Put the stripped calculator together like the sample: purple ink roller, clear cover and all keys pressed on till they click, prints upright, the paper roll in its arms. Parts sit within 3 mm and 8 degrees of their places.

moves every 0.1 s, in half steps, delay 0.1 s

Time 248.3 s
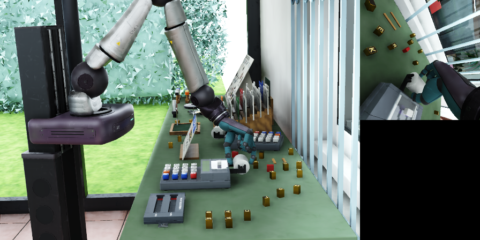C512 R543611605498591460600500496034t515511624i515576626m507545563r490543556l478542551e487480615

R496486500t501500500m500500506r500498507l501498506
R496480500t500502500m500500506r500499504l500499503
R496470500m500500505r500500504l500500503
R486454500m500499504r500500502l500500502
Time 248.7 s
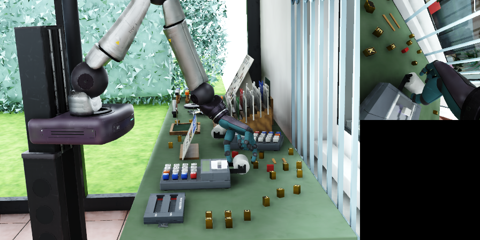C512 R543608605498592460600500496038t515510624i515583626m507544572r490541563l478540557e485477616

R472434501r500500502
R450406503r500500502
R430380507r500500502l501500501
R416364510r500499501
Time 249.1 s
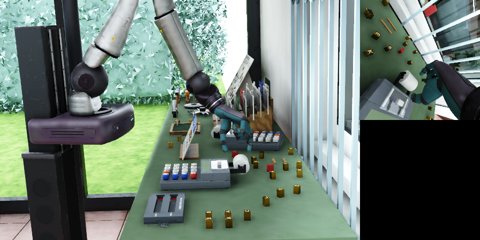C512 R537596606498591460600500496037t515511624i515583626m507543574r490541565l478539558e471468618

R408360510
R410370510l500500501
R414390510
R432430507
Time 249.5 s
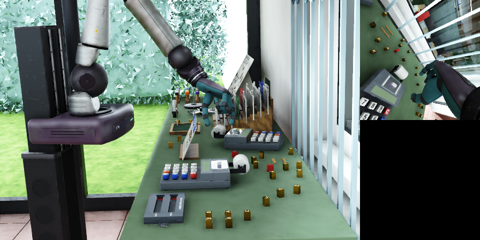C512 R524575607499591460600499496037t515511624i515583626m507543574r490540566l479539559e442457620

R450470505
R470494501
hold
R494502500
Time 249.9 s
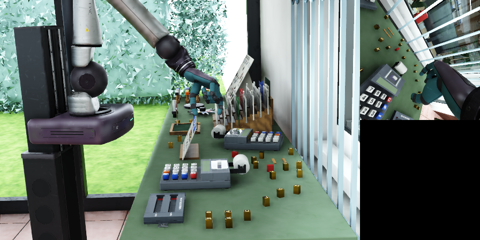C512 R517572608498591460600500496037t515511624i515583626m507543574r490540566l479539560e433456619

hold
hold
hold
hold
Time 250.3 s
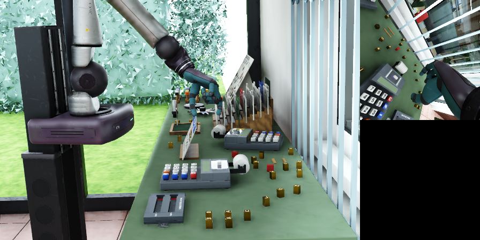C512 R517572608498591460600500496037t515511624i515583626m507543574r490540566l479539560e433456619

hold
hold
hold
hold
